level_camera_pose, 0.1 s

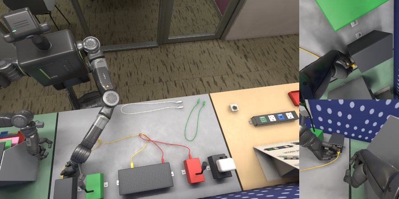R -519 923 145, 36 93 -7, -15 -2 -99, 8, tips 18 30 106, 18 64 108, 6 43 74, -10 40 66, -21 39 60. L -451 978 37, -90 27 -35, -28 -96 -2, 4, tips 18 -47 122, 21 -69 127, 1 -64 123, -9 -33 67, -19 -34 60. Base. Camera 1851, 2 90 44, 100 -2 0
R370731286536593493485498401008t500500500i500500500m500500500r500500500l500500500 L387744259410527465472404498004t500500500i500500500m500500500r500500500l500500500 B500500500

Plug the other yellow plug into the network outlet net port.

Rm500501499l499500500 L388745258411527464472404499000t505474485i500515496m502510495r500501500
